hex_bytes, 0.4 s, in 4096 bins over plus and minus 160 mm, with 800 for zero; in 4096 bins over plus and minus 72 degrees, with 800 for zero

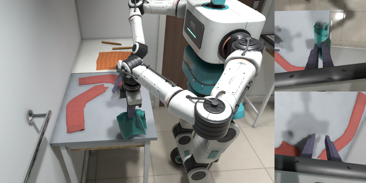R -104 702 929, -46 88 -10, -86 -47 -21, 32. L -28 619 669, -5 98 21, 22 21 -95, 11. Base. Camera 1564, 0 60 80, 100 0 0

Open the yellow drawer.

85080880D8018087F5C0A7D78567D08037FC7EBF49800800800
